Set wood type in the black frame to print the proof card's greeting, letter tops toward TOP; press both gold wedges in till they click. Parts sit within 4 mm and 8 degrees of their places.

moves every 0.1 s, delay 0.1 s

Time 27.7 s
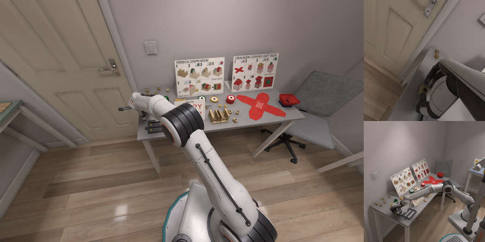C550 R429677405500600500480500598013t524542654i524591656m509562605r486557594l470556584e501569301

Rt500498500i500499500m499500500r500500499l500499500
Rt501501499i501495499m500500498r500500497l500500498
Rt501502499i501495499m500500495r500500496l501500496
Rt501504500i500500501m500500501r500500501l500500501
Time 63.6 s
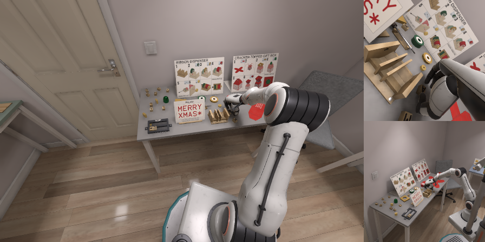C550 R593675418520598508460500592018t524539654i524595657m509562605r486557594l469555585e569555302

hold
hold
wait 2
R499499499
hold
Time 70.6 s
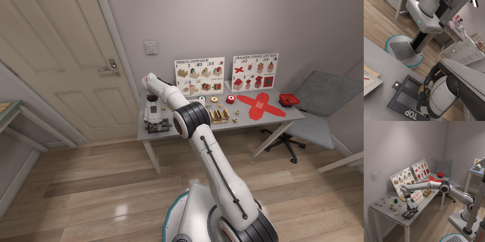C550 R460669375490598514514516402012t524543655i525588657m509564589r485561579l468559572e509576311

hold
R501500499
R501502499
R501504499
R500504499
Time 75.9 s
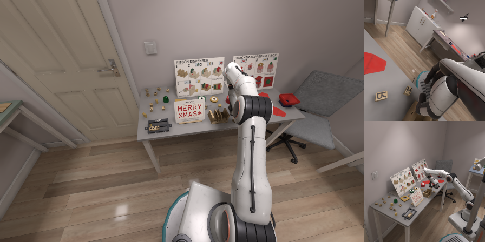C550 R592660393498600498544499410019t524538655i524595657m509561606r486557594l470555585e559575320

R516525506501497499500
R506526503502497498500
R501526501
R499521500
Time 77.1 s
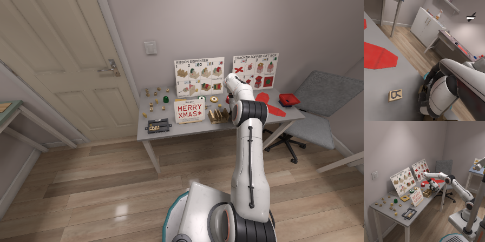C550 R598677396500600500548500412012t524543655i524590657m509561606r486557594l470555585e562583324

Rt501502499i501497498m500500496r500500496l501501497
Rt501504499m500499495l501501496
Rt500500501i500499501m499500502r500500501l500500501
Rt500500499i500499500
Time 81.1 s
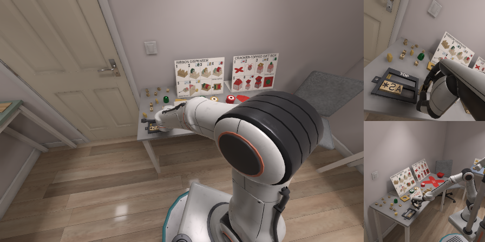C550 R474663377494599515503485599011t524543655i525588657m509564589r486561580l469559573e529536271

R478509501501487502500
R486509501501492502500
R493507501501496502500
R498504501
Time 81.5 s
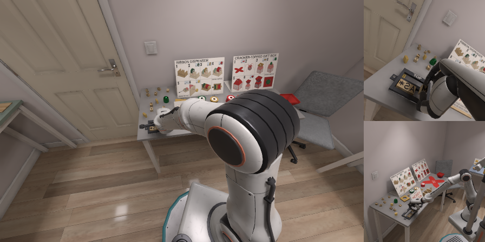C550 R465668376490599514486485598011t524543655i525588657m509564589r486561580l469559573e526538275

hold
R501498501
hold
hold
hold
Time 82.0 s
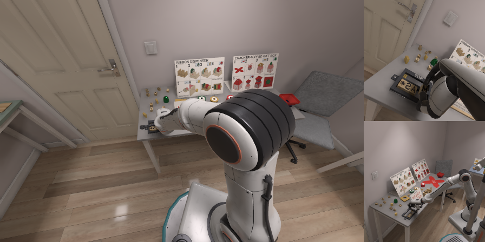C550 R464669376489598514486484598011t524543655i525588657m509564589r486561580l469559573e525539276

hold
R501498500
hold
R501499500
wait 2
R501500499
R501502499
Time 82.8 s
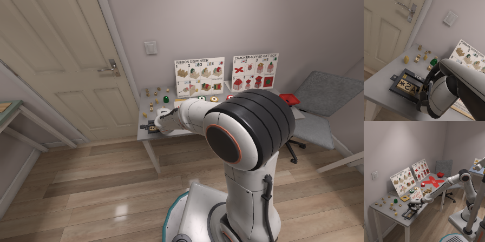C550 R464668377489598514486484598011t524543655i525588657m509564589r486561580l469559573e525539276

R501504498
R500505498
R500505497
R501504497
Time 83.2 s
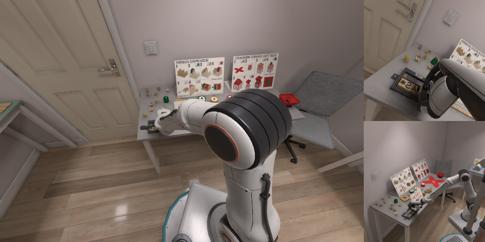C550 R464670376489598514486484598011t524543655i525588657m509564589r486561580l469559573e525539277

R502503496
R502503496
R501503498497499499500
R501503500494500499500
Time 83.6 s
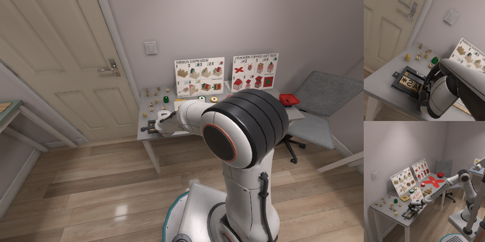C550 R465672375489598514486484598011t524543655i525588657m509564589r486561580l469559573e524539277

R501503501492500499500
R499502501492500499500
R498501502493500499500
R497501501495500499500
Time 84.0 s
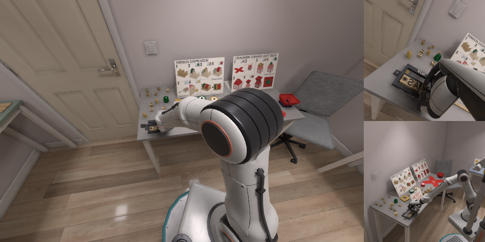C550 R464674375491599504485495599011t524544655i525589657m509564589r486561580l469559573e524540279

R497500500
R497500500499500500500
hold
R500501499
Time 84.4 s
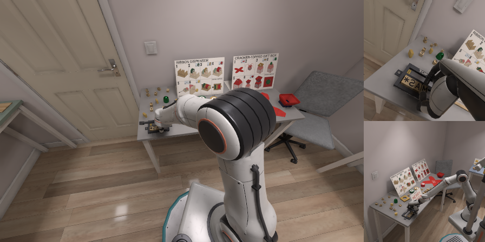C550 R463674376492600499485499599011t524544655i525588657m509564589r486561580l469559573e523542281

R500500499
hold
hold
Rt501507497i501493497
R500499499t500503499i500497499
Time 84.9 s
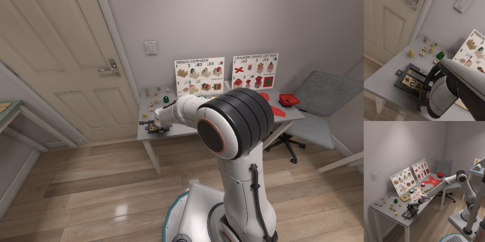C550 R463675376492600499485500599011t524544655i525589657m509564589r486561580l469559573e522542281

Rt500499500i500501500
R500498500
R500496500t500497500i500502500
R501494499t500495500i499505500m500499504r500499502l500499502
R503488499i499505500m500499508r500500505l500500504
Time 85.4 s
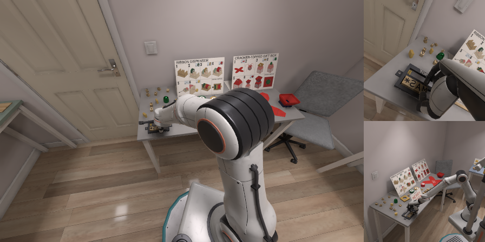C550 R462674376492600499485500599014t524542655i525590657m509564589r486561580l469559573e523542281

R508483499m500500510r500499506l500498506
R520480498500502500500m500500509r500499504l501497508
R534482496500503500500m500499508r500496506
R545484496500504499500i500500499m500499506r500497505l502498504
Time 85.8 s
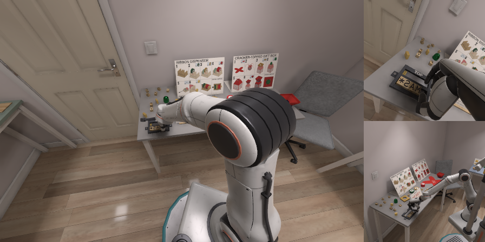C550 R468667376492600500487499599019t524538655i524595657m509563600r486560586l469556580e526539277

R553486497500505499500m500500503r500498505l501500503
R555488499500505499500m500500502r500500503l501500502
R556489501499505499500r500500503
R556490504499505499500
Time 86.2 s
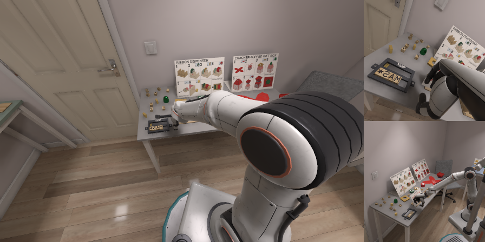C550 R490661376492600501494499600019t524538655i524595656m509562605r486557592l470556584e536534269

R557490506500505498500
R556491507500504498500
R556492508499504498500
R556492510499504499500
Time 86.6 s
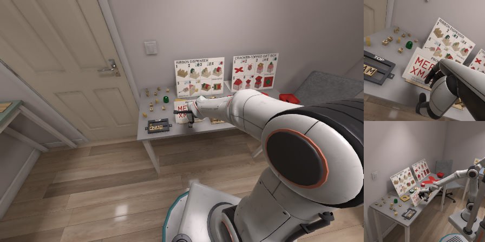C550 R515658379493600501501499600019t524538655i524595656m509562605r486557593l470556584e543532264

R556492512500504499500
R557493513500504498500
R557494513500505498500
R556495514500505498500
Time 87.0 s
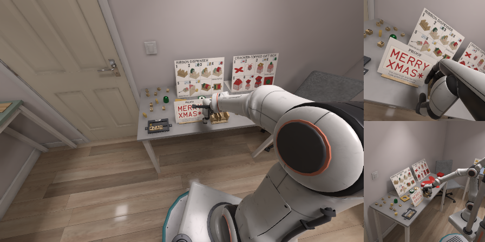C550 R539655385494600501507499600019t524538655i524595656m509562605r486557593l470556584e547532265

R556497514500504498500
R556498516500504498500
R556500517501505498500
R555502518501506498500
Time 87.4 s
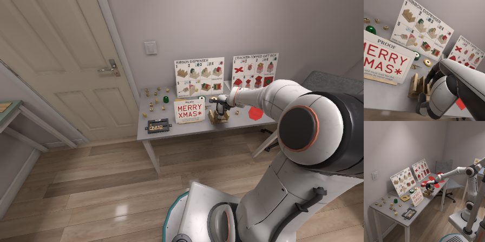C550 R559654391495600501513500599019t524538655i524595656m509562605r486557593l470556584e552534271

R553505519500507498500
R552508522500508498500
R549512523500508498500
R546517525500509497500
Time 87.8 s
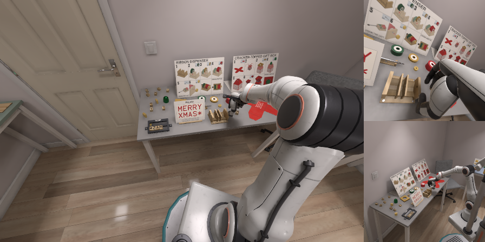C550 R585657402496600500524500597019t524538655i524595656m509562605r486557593l470556584e558538281

R543520526501510497500
R536523525501509497500
R529524522501508497500
R521524517501507497500
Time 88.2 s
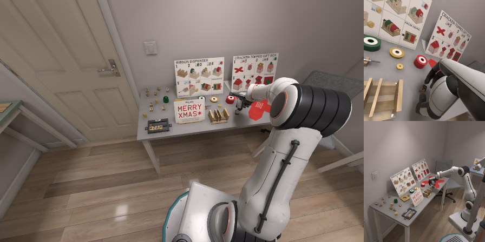C550 R602666413498600500536501593019t524538655i524595656m509562605r486557593l470556584e566547294

R514522511501505498500
R506518506
R502514502
R499507500
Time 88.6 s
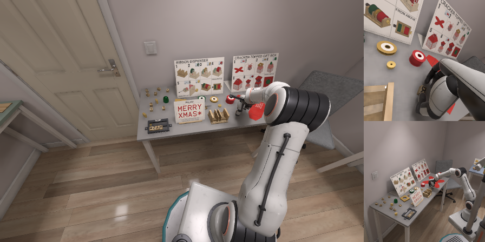C550 R607675417499600500542501591019t524538655i524595656m509562605r486557593l470556584e569555302

hold
hold
hold
hold
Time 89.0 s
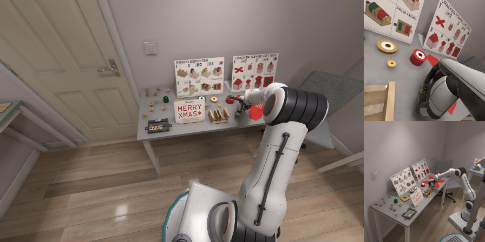C550 R607676417500600500542500591019t524538655i524595656m509562605r486557593l470556584e569555303

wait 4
Rt501506500i501495500
Rt500511500i501489500
Rt500502499i500499499
Rt500498500i500499500
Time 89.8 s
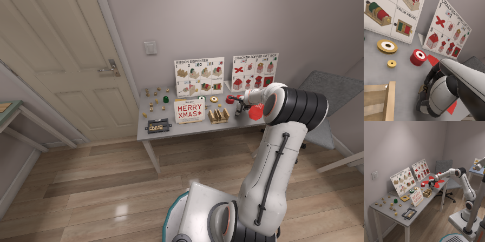C550 R607676417500600500542500591010t524544655i525589657m509562605r486557593l470556584e569555303

Rt500498499i500498499
Rt500502499i501494499m500500496r500501497l500500497
Rt500506497i501491497m500499495r500500496l501500496
Rt500505500i500497500m500500501r500500501l500500501
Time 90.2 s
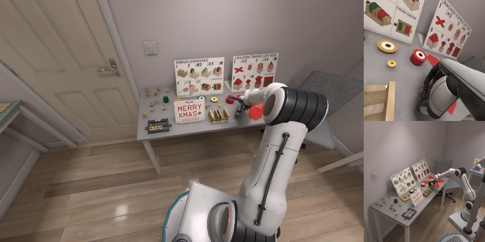C550 R607676417500600500542500591011t524542654i525588656m509562604r486557593l470556584e569555303

Rt500503500i500499500m500500503r500500502l500500502
Rt501506498i501496498m500501499r500501499l500501500
R500500499t501508497i501493497m500500495r500500496l501501496
Rr500500496
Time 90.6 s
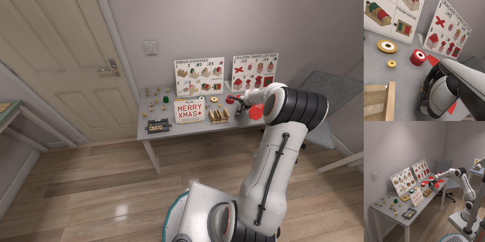C550 R607676417500600500542500591011t524543655i525588657m509562602r486558591l469556583e569555303

R499495498i501492497m500500496r500500496l501501497
R497486497m500500496r500501496l501501497
R491474495m500500496r500501496l501501497
R482465491500499500500m500500496r500501496l500501497
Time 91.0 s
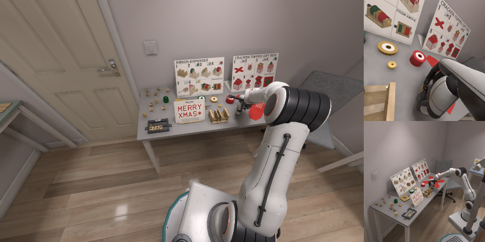C550 R606673416500600501542499591011t524543655i525588657m509562596r486558586l470557578e568554301

R473463488499498500500m500500496r500501496l500501497
R465463484499497500500m500500496r499501496l500501497
R459466482498496501500m500501496r499501497l500501497
R456470481498495501500
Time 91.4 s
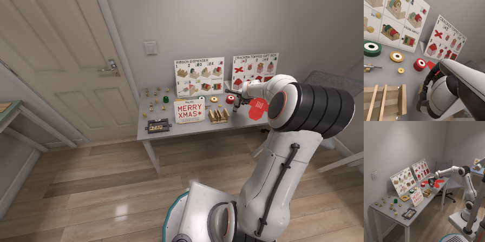C550 R594657411500600501539499592011t524543655i525588657m509562591r486559582l469559574e562545292

R454477481497494501500m500502498r500502498
R450482480497493502500
R449487479497493502500
R449491480497493502500
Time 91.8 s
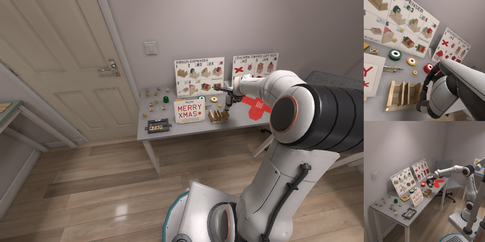C550 R573648403500600498530502595012t524543655i525588657m509564589r486560580l469559573e554537280

R447494480497492502500
R447497480497491502500
R447499480497491502500
R446501481497492502500
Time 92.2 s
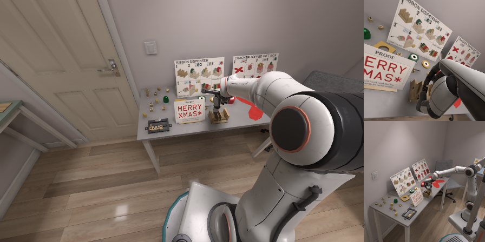C550 R551646394499600495519505598012t524543655i525588657m509564589r486561580l469559573e549534272

R447502482497492502500
R447504482497492502500
R446505483497492502500
R446506485497492502500
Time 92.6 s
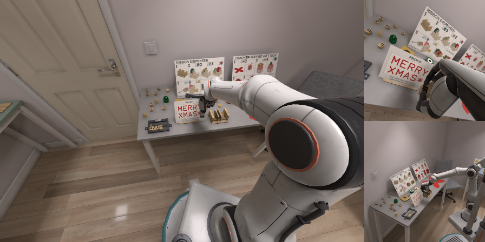C550 R528647386499600492507508599012t524543655i525588657m509564589r486561580l469559573e545533267

R446506487497492502500
R446507488497492502500
R444509490497493502500
R444511492498494502500
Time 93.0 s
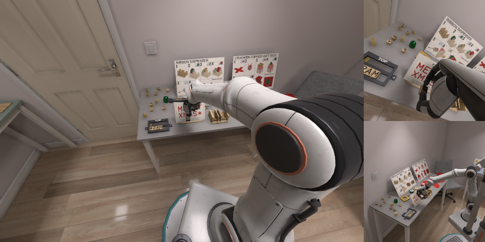C550 R505650380500599488496512599012t524543655i525588657m509564589r486561580l469559573e541533268

R445511496499494502500
R445512499499495502500
R446513504499496501500
R448514508499497501500
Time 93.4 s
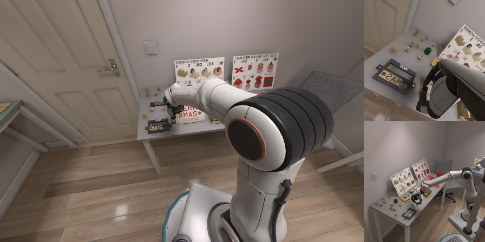C550 R481656379500599485488515598012t524543655i525588657m509564589r486561580l469559573e533536275

R452515510
R458515511
R464514511
R471512510
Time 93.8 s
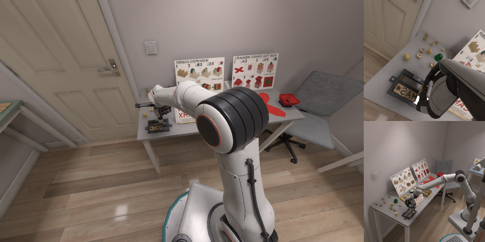C550 R461662383501599484486516598012t524543655i525588657m509564589r486561580l469559573e523543284

R481512507
R490511504
R496508502
hold
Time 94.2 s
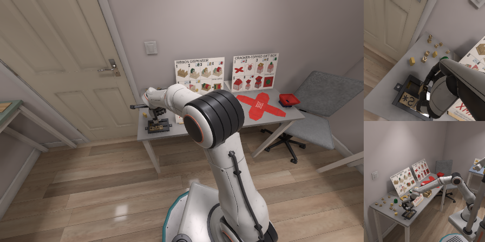C550 R454668386500599484486516598012t524543655i525588657m509564589r486561580l469559573e517549289

R500499499
hold
hold
R501500499
R501503499
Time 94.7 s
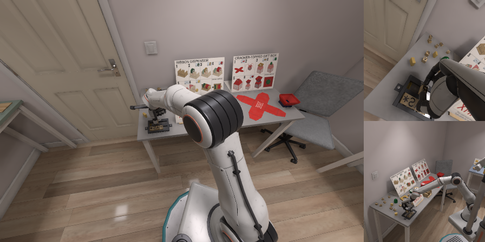C550 R454668386500599484486515598012t524543655i525588657m509564589r486561580l469559573e516549290

R501504499
R501505499
R500504500
R500504501
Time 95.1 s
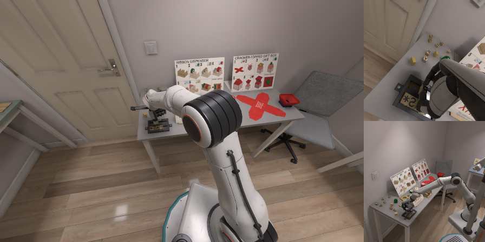C550 R454670386500599485486515598012t524543655i525588657m509564589r486561580l469559573e516550290

R500503502
R500503503
R501502501504500501500
R502502498508500502500
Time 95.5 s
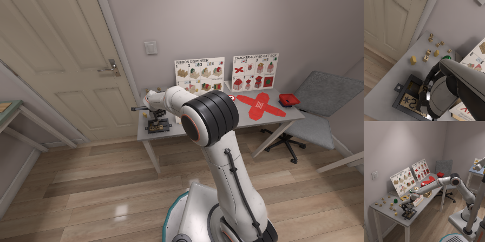C550 R453672387500599484486515598012t524543655i525588657m509564589r486561580l469559573e515551292

R501502496510500502500
R501503495510500501500
R500502495507500501500
R500501497
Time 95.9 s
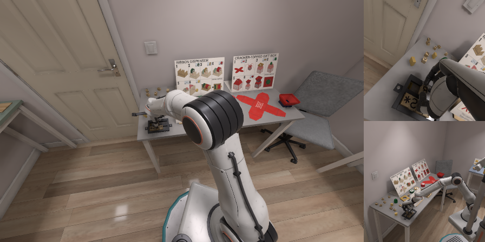C550 R454674386497600497485503599012t524542655i525587657m509564589r486561580l469559573e516548288

R501502498
R501502499500500500500
hold
hold
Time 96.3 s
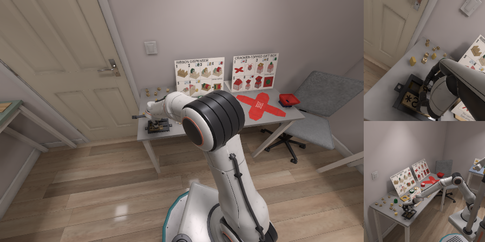C550 R454674386496600499485500599012t524543655i525587657m509564589r486561580l469559573e516548288

hold
R500501499t500505498i501496498
Rt500501500i500499500
R500500498t500499500i500501500
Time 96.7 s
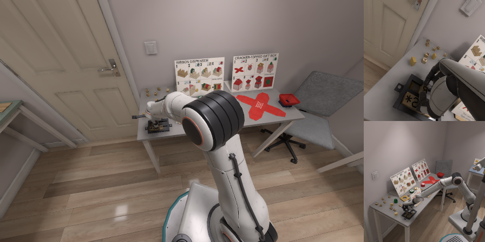C550 R453674386496600499485500599012t524543655i525588657m509564589r486561580l469559573e516548288

R501499498t500498500i500502500
R501498499t500497500
R501495499t500496501i500503500
R501486499500499500500t500494501i499505500m500499505r500499502l501498503
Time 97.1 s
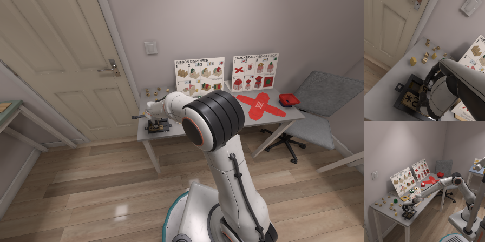C550 R453674386497600499485500599015t524541655i525590657m509564589r486561580l469559573e516548288

R501477499500498500500t500498500m500499508r500499505l501497504
R500466500500496500500m500499508r500496507l501497508
R500459500500493500500m500500509r500498508l500499505
R501457500500490500500m500500508r500500506l500499504
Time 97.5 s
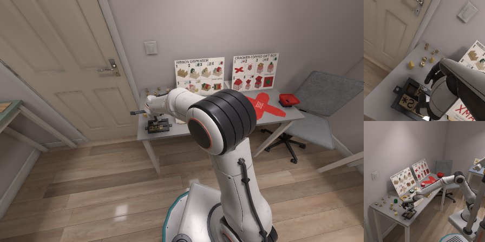C550 R453663386497600500481500598019t524538655i524594657m509563597r486558586l470556579e519545284

R501462499500487499500m500499507r500500506l500500502
R500472499500484499500r500500503l501500502
R501481499500482499500r500500503l501500502
R502489500499481500500r500500502l501500503
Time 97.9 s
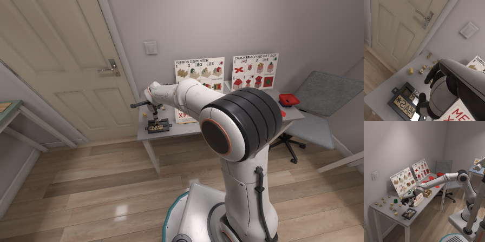C550 R453649386498600500461499592018t524538655i524595657m509562605r486557592l469556582e524541280

R501494499499481500500
R501498499500482500500
R500501499500481501500
R501503500500481501500
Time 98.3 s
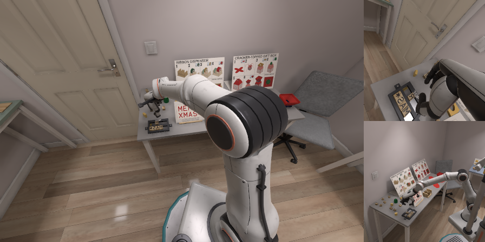C550 R454647386500600500437500578018t524538655i524595657m509561605r486557594l470556584e527540281

R501504500500483501500
R501503499500485501500
R501502499500489501500
R501502499500493500500
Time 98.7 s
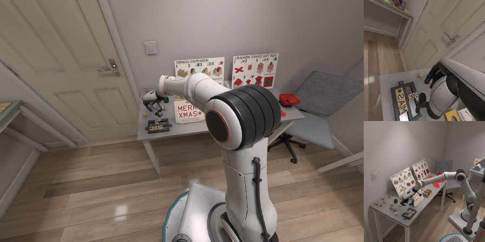C550 R454649386500600501421500562018t524538655i524595657m509561605r486557594l470556584e527542285

R501501499
R500500499499499501500
hold
R501499499500500500500
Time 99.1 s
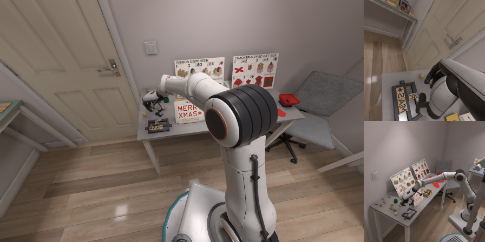C550 R454649386500600501417499556018t524538655i524595657m509561605r486557594l470556584e527543287

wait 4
R501499499
hold
R502499499
hold
hold
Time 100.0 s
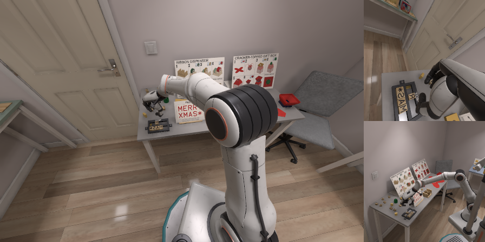C550 R454649386500600501417500556018t524538655i524595657m509561605r486557594l470556584e527543287

hold
B500501499
B498504497
B495508494
B493513490
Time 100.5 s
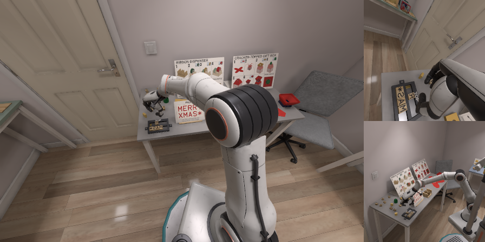C550 R454649386500600501417500556018t524538655i524595657m509561605r486557594l470556584e527543287

R500499498 B490519486
B488524482
B486528479
B484531476
